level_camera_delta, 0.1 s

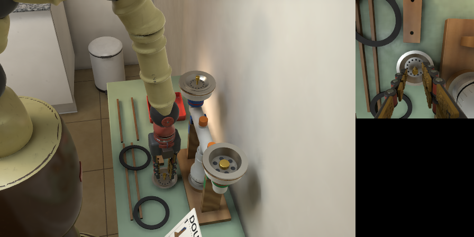R -21 965 702, -1 100 -1, 97 1 26, 31. Camera 1011, 2 71 70, 100 -2 0

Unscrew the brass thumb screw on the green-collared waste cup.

R501466498500501500500
